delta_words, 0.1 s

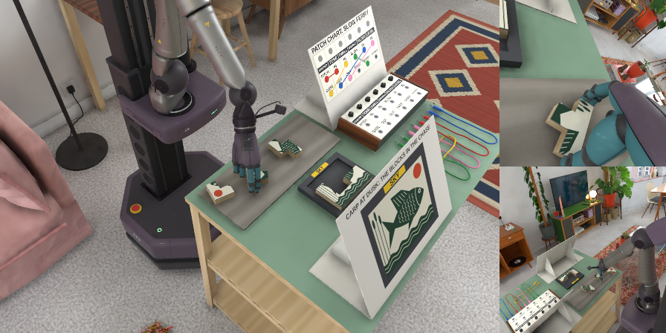R 12 941 768, 0 100 0, 10 0 -99, 85, tips 15 -3 124, 24 97 126, 6 98 125, -10 40 65, -21 39 59. Base. Camera 1725, 0 76 65, 100 -1 0

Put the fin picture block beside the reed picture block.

R up 5 close 16t500514501i500493501m500493500r500500497l501500497 B500500500
